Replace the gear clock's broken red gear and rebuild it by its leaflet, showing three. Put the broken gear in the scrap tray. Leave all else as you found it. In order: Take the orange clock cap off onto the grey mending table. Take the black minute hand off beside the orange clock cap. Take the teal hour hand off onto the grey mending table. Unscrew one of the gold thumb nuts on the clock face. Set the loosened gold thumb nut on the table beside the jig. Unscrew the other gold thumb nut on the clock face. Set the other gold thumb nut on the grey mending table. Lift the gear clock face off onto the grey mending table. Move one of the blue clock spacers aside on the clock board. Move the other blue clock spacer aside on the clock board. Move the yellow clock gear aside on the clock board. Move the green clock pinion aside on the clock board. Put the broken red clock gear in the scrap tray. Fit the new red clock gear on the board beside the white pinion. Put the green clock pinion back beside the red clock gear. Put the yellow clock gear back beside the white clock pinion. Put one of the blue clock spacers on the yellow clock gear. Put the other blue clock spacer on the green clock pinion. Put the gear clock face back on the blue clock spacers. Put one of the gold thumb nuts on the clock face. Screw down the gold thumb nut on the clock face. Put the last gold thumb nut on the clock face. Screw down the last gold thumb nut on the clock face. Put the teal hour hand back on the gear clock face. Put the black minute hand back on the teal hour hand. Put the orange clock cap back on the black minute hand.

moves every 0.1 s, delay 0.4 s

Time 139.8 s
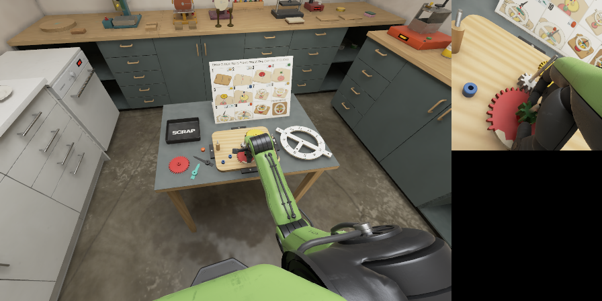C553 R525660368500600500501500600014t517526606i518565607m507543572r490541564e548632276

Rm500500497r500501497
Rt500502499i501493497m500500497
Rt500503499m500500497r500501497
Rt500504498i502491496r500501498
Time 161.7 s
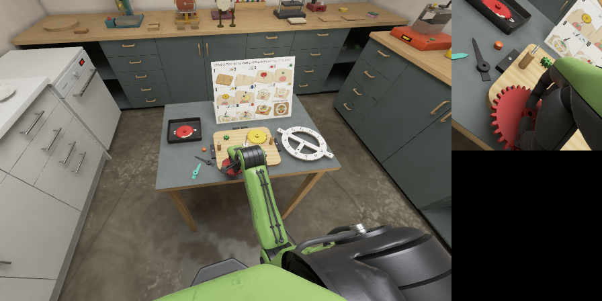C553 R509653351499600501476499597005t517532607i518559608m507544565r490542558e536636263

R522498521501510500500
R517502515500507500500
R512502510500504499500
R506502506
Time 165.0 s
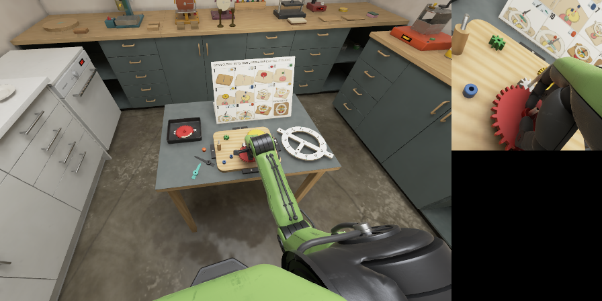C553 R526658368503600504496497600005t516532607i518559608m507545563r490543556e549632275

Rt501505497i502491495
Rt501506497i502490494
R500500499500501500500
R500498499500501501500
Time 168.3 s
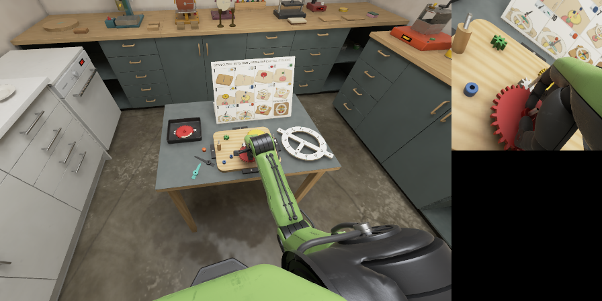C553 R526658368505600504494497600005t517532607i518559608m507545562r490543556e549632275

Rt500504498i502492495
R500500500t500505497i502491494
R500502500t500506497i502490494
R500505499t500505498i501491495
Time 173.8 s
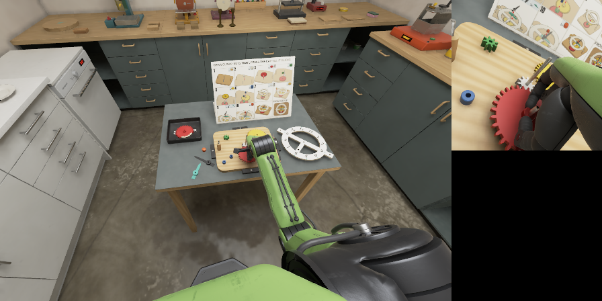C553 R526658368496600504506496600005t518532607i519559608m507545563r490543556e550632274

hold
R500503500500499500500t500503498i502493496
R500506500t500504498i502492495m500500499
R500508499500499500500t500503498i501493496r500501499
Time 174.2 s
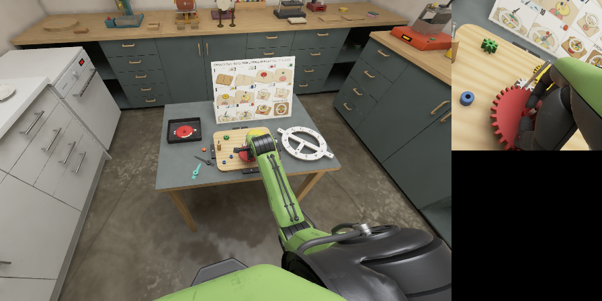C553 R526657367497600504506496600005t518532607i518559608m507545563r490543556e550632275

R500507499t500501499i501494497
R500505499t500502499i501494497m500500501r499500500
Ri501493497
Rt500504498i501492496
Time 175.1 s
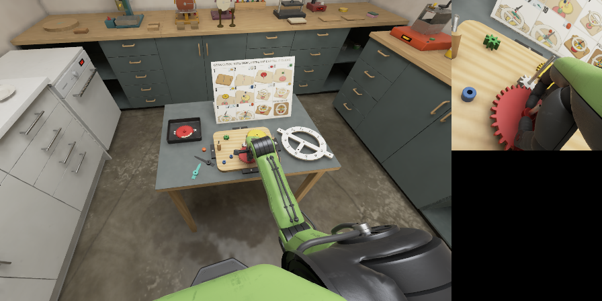C553 R526660368497600504505496600006t517532607i518559608m507545564r489543557e550632274

R499497499500498498500
R499496499500498498500
R499496499500497498500
R499496500500497498500t501505498i501491495r500501500
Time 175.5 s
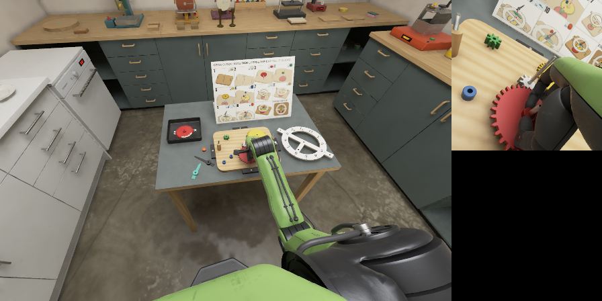C553 R526660368498600504503496600005t518532607i519559608m507545563r490543556e550632274

R500496500500498498500t501506497i501490495
R500495499501498498500t501505498i501491496
R500496499t500502499i501494497
R500498499500499499500r500499501
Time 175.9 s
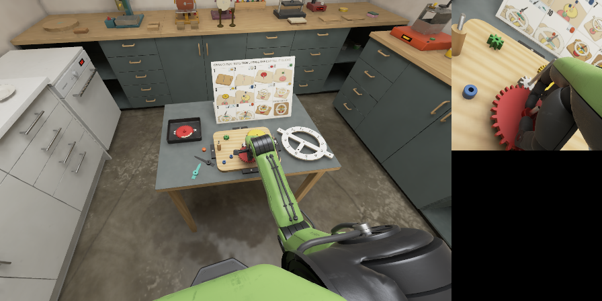C553 R526659367501600503499497600005t517532607i519559608m507545563r490543556e549632275

Rt500503498i502493496
Ri502492495
Rt500504498
Rt500506497i501491494r500501499
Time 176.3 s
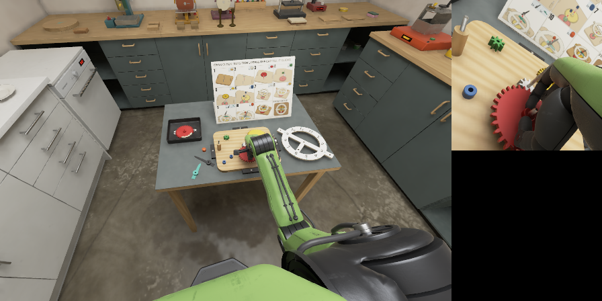C553 R526657367503600504497496600005t518532607i518559608m507545563r490544556e549632275

R499499499500499500500i501490494
R499499499500499499500
R500499499500498499500
R500499499501498499500
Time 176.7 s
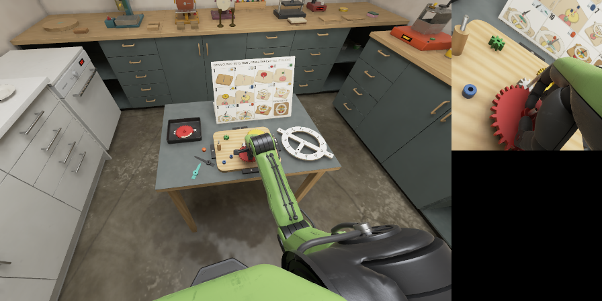C553 R526657367503600503496497600005t518532607i519559608m507545563r490543557e549632275

R500499499501498499500
R500499499500498499500
hold
hold
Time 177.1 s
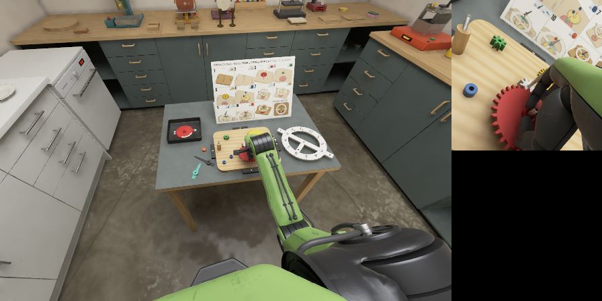C553 R526657367505600503494497600005t517532607i518559608m507545563r490544556e549632275

hold
R500499499500501501500
hold
R500499499500501501500
hold
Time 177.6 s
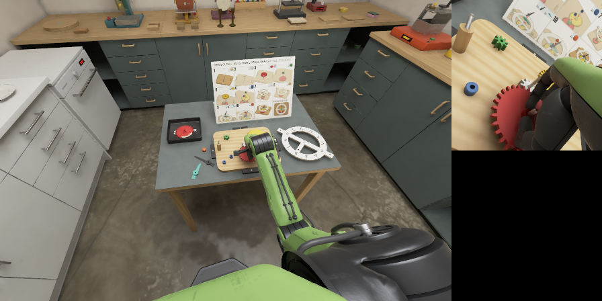C553 R526657367506600504492497600005t517532607i518559608m507545563r490544556e549632275

hold
R500503499501501501500
R500506499
R500508499t500505498i502491495
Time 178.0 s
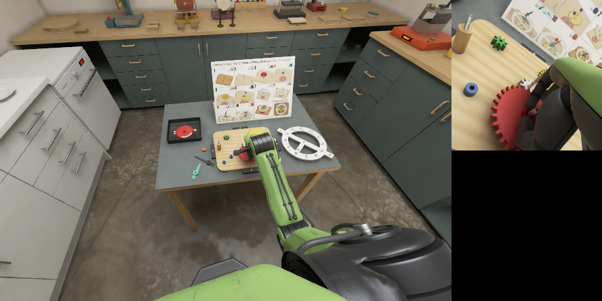C553 R526657367505600503494497600005t517532607i518559608m507545563r490544556e549632275

R500508499t500505497
Rt500506497i502490494
R500503499
hold
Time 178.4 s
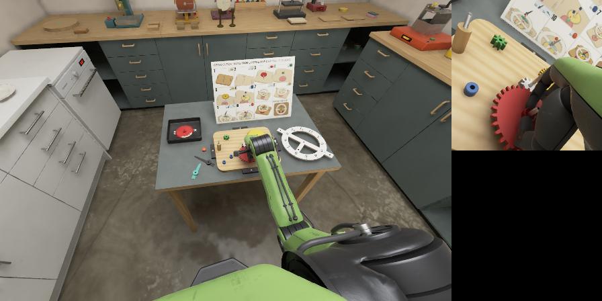C553 R526658368504600504494496600005t517532607i518559608m507545563r490544556e549632275

hold
R500499499499501500500
R500496499499502501500
R500493499500502501500
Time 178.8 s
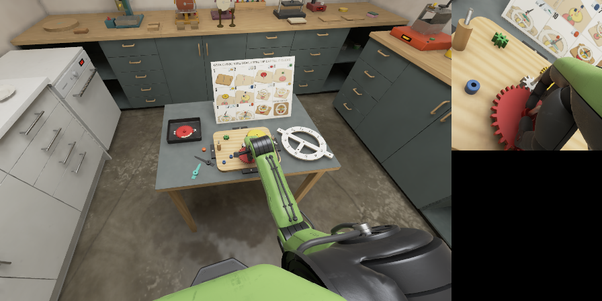C553 R526660368504600504494496600005t517532607i518559608m506545562r490544556e549632275

R500491499501502501500
hold
hold
R500498499
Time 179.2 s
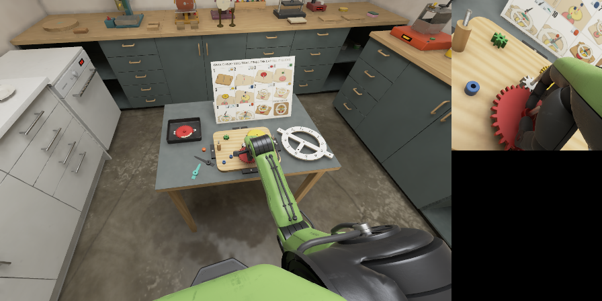C553 R526659367503600503496497600005t517532607i518559608m506545563r490544556e549632274

hold
hold
R500499500500501501500
R500499500500502501500
R500499499500503502500t501505498i502491495
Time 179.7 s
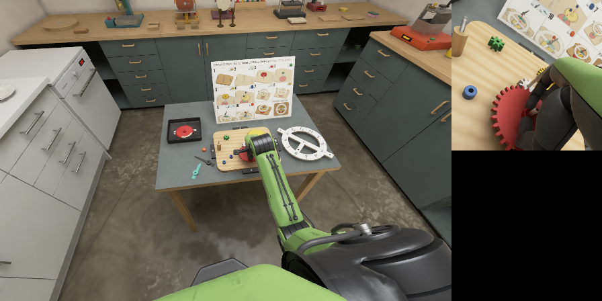C553 R526657367502600504497496600005t517532607i518559608m507545563r490544556e549632275

Rt500502499i501494496
R500499499500501501500t501503498i502493496
Rt501504498i502492495
Rt501505498i502491495
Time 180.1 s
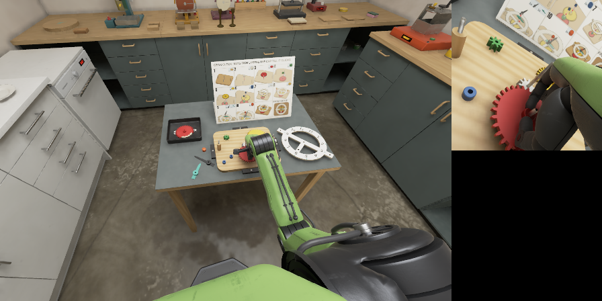C553 R526657368501600503499497600005t517532607i518559608m507545563r490544556e549632275

Rt500505497i501490494
Rt500506497
R500499500500501501500
R500499500500502501500
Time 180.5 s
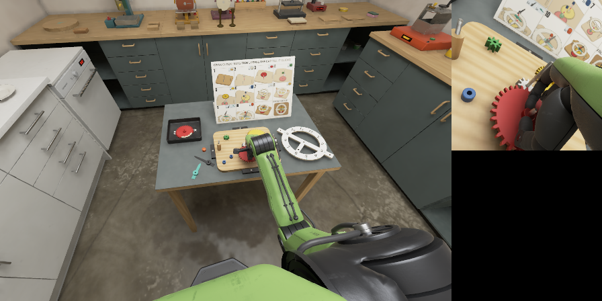C553 R526657367500600503501497600005t517532607i519559608m507545563r490544556e549632275

R500499499500502501500t501505498i502491495
R500500499500502501500t500502499i501494497
R500500499501502502500m500500501r500499501
R500500499501502502500t500501499
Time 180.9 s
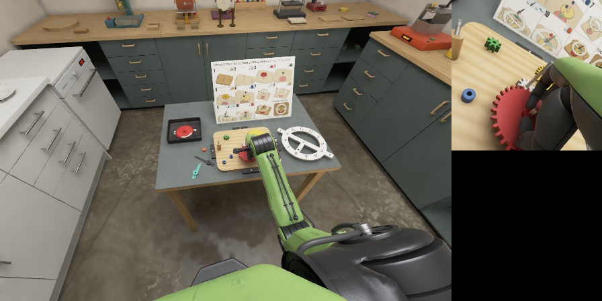C553 R526657368499600503502497600005t517532607i518559608m507545563r490544556e549632275

R500500499500502502500t500502499
R500500500500502501500t500503498i501493496
Ri502492496
Ri501493496m500500499
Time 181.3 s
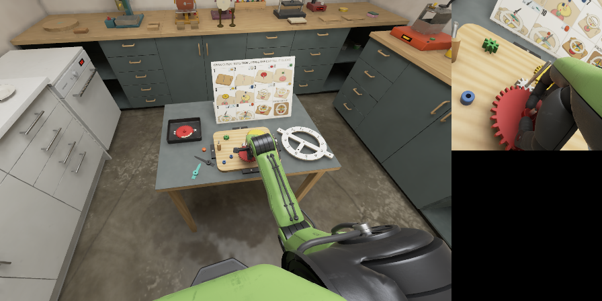C553 R526657368497600504505496600005t517532607i518559608m507545563r490543556e550632275

Rt500501499i501494497m500499500
Rm500499501
R500500499r500500501
R500501499t500502499
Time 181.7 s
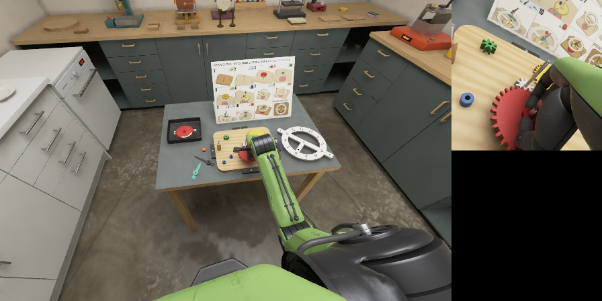C553 R526657368496600504507496600005t517532607i518559608m507545564r490543556e550632275

R500503499500499499500
R500505499499498499500
R500505499499498499500
R500506499t500503498i501493496
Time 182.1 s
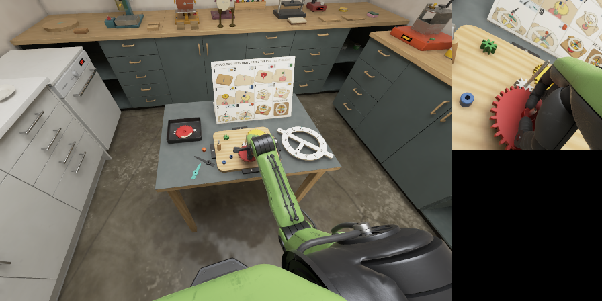C553 R526657368496600504507496600005t517532607i518559608m507544564r490543557e550632275

R500506499500499500500t500504498m500501499r500500499
R500505499t500505497i502492495
R500503499t500506497i502491495
Rm500500499
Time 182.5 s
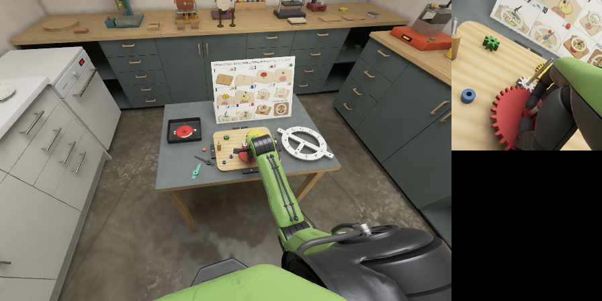C553 R526659368497600503505497600005t517532607i518559608m507544564r490543557e550632275

Rr500501499
hold
R500501499500499499500
R500499499500498499500
R499498499500498498500
R499496499500497498500
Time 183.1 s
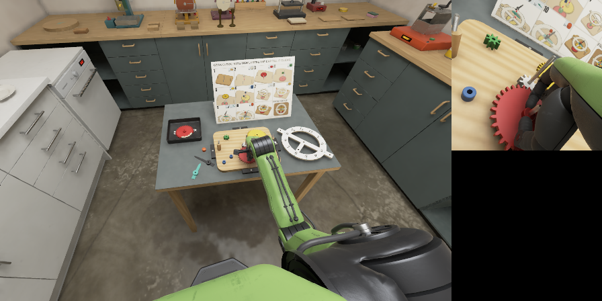C553 R526660368497600504504496600005t518532607i519559607m507545563r490543556e550632274

R499495499500497498500
R499494499500497498500t500505498i501491496
R500495500500498498500t500506497i501491495
R500495500500498498500t501506497i502490495
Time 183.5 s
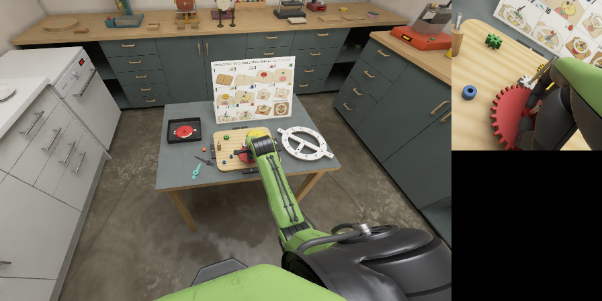C553 R526659367499600504502496600005t517532607i519559608m507545563r490544556e550632274

Rt501505497i502491495
Rt500504498i501492496
Rt500502499i500495497
Rm500500501r500499501
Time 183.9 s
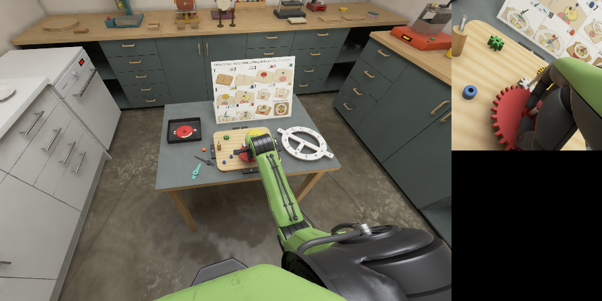C553 R526658368502600503498497600005t517532607i518559608m507545563r490544556e549632275

hold
R500500499500499500500m500500502r500499502
R500500499500499499500
R500500499500498499500i501494497
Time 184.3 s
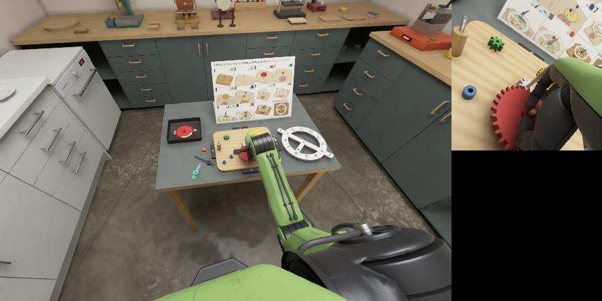C553 R526657368503600503497497600005t517532607i518559608m507545563r490544556e549632275

Rt500503498
Rt500504498i502492496m500500499r500500499
Rt500505497
Ri502491495m500500498r500501498
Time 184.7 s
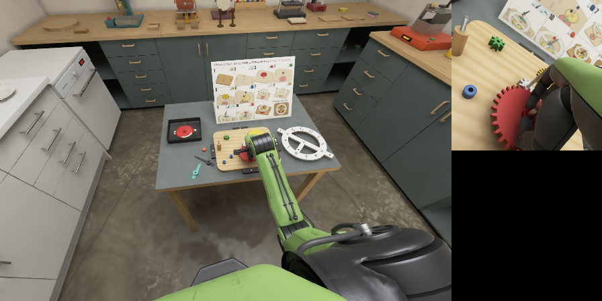C553 R526657368503600503496497600005t518532607i518559608m507545565r490542558e549632275

Rt500506497i501490495
hold
R499500499500499499500
R500500499500498499500
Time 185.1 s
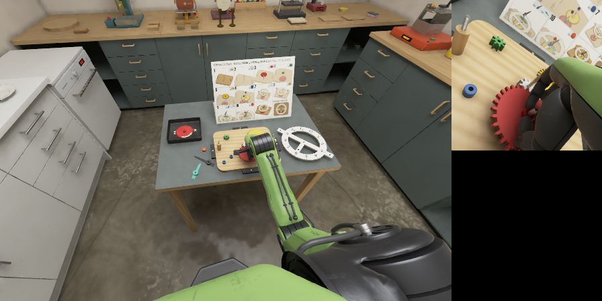C553 R526657368504600504495497600005t517532607i519559608m507545564r490542557e549632275

R500500499500498499500
hold
R500500499500499499500
hold
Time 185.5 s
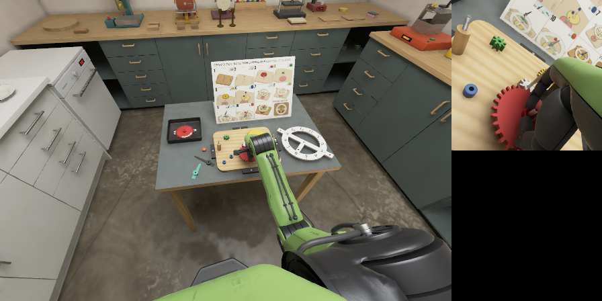C553 R526657368505600504494497600005t517532607i518559608m507545563r490543556e549632275

R500500499500500500500
hold
hold
R500503499
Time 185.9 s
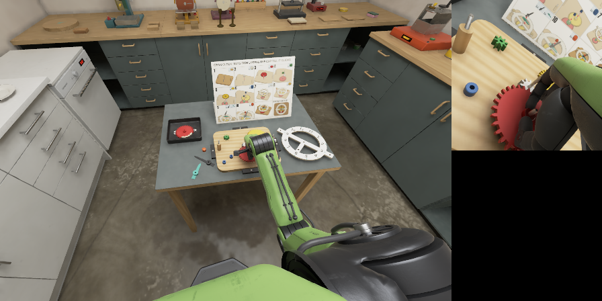C553 R526657368506600504492497600005t517532607i518559608m507545563r490543556e549632275

R500506499500501501500
R500508499
R500508499
hold
R500503499
hold
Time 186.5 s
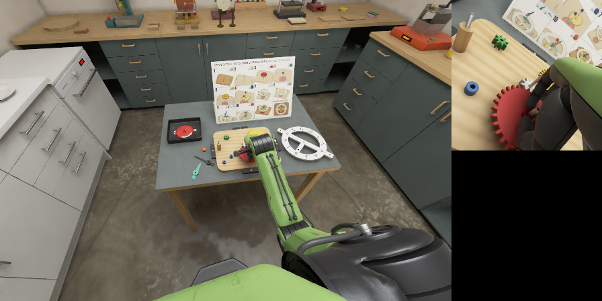C553 R526658368505600504493496600005t517532607i518559608m507545563r490543556e549632275

hold
R500504499500501500500
R500506499500501501500
hold
hold
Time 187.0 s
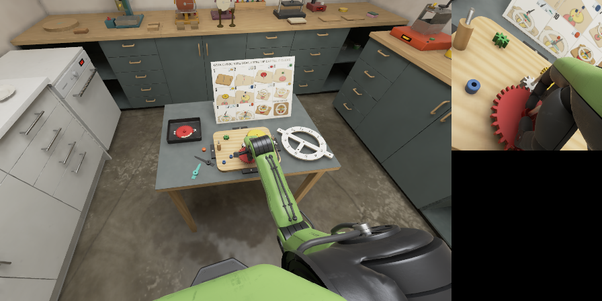C553 R526660368504600504493496600005t517532607i518559608m506545562r490543556e549632275

hold
R501505499499501500500
R501504499499502501500
R501504499499502501500
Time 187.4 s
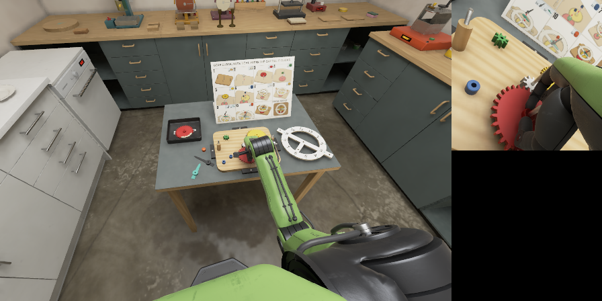C553 R525660368503600505494496600006t517532607i518559608m506546561r490543556e548632275

R501504499499502501500
R501503499500502501500
R501503499500503501500
R501502499500503501500
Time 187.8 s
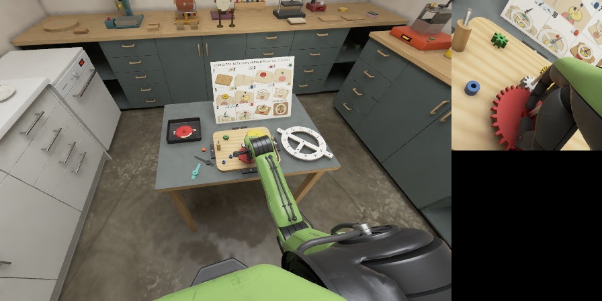C553 R525660368502600504496496600006t517532607i518559608m506546561r490543556e548632275

R501502499500503501500
R501502499500503502500
R501501499500503502500
R501501499500503501500
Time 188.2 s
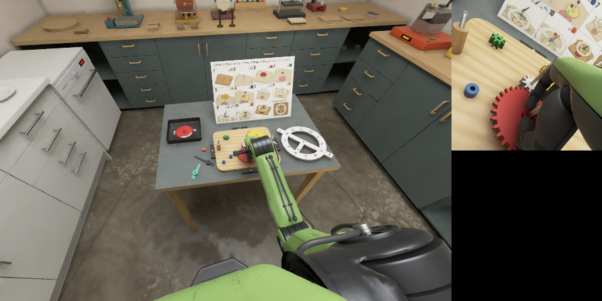C553 R525660368500600504499496600006t516532607i518559608m506546561r490543556e548632275

R501500499500503501500
R501500499500503501500
R501499499500503502500
R500499499500503502500
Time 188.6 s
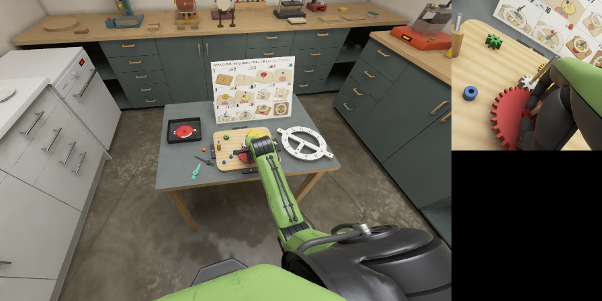C553 R525660368497600504504496600005t516532607i518559608m506545562r490543556e549632274

R500498499
R500498499500502501500
R500498499500502501500
hold
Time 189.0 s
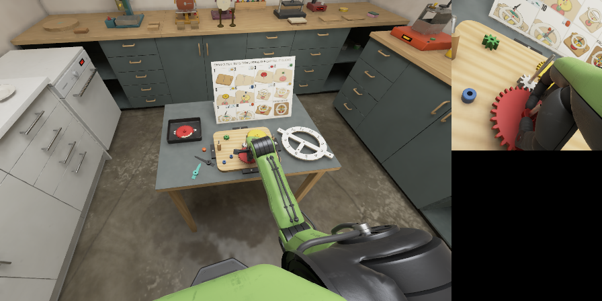C553 R526660368495600504507496600005t517532607i518559608m506545562r490543556e550632274

hold
R500502499
R500505499
Rt501505497i502492495
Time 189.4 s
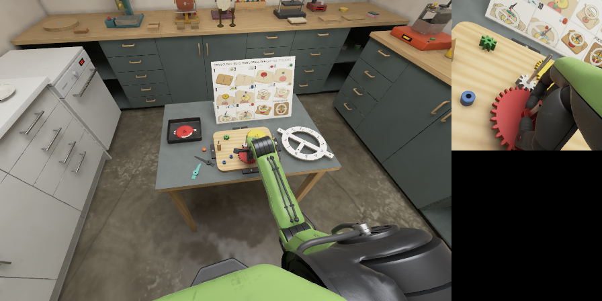C553 R526660367493600504510497599005t517532607i518559609m507545563r490543556e550632274

Rt501506497i502491494
hold
R500501499
hold
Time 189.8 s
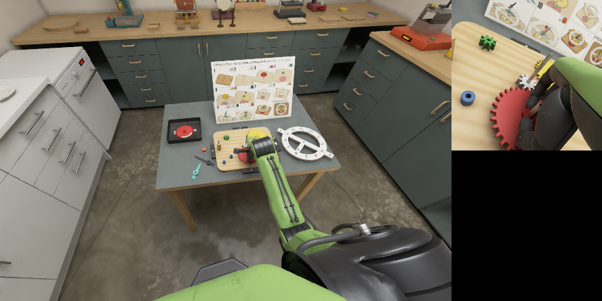C553 R526660368493600504511497599005t517532607i518559609m507545563r490543556e550633274

hold
R500503499
R500505499
hold
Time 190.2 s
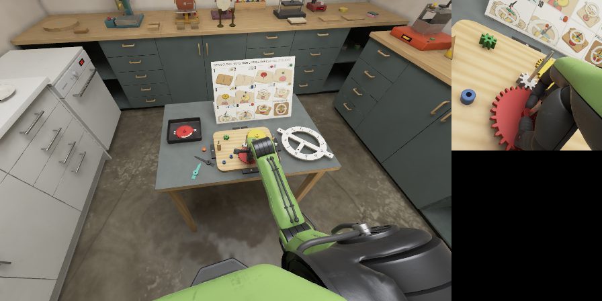C553 R526661368493600504511497599005t517532607i518559608m507545563r490543556e550633274

R500502499
R500501499500500500500
hold
Rt500505498i501493496
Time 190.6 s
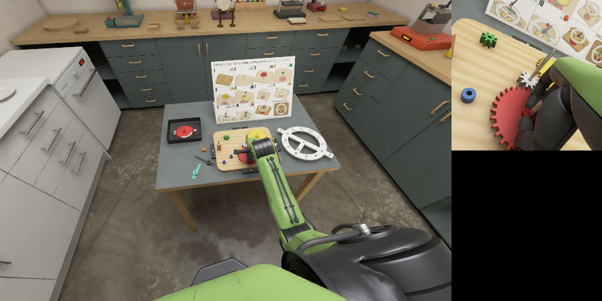C553 R526662368493600504511497599005t517532607i518559608m507545563r490543556e550633273

R500500499t500502499i500497499
R500499499t500499500i500501500
Rt500497500i500502500
R500498500t500496500i500503500
R500493500t500495500i500504500
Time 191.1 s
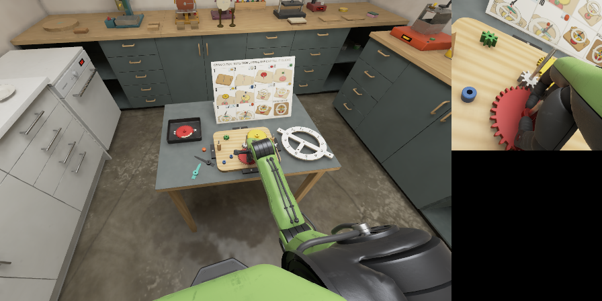C553 R526662368493600504510497599005t517532607i518559608m507545563r490543556e550633273

R500487500501501500500t500494500i499509499m500499505r500498504
R500481500i499507499m500499506r500497506
R500477500500502500500m500500506r500498508
R500474501m500500506
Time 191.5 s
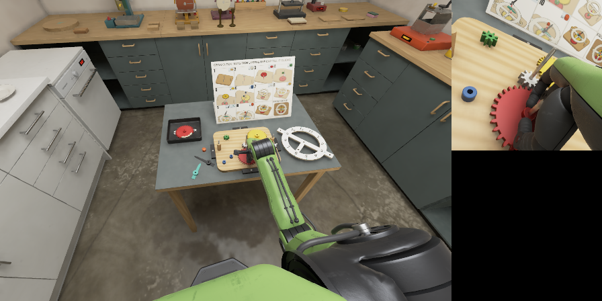C553 R526662367493600504511497599009t517530607i518562608m507545563r490543556e550633273

R499473501t499496499i499504500m500500505r500500504
R499472501500501500500t498494500i499507500m500499504
R497473503t499494500
R488481514500497500500m500500501r500500501
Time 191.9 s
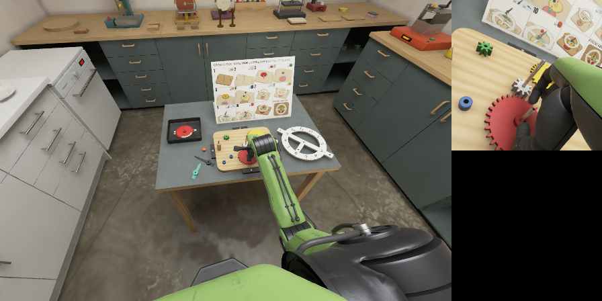C553 R526655367493600505512496599018t518524607i517570607m507544568r490540561e550632275

R479491525499493500500t500499500
R473505532499490498500
R472515533499488497500
R473522532499488497500
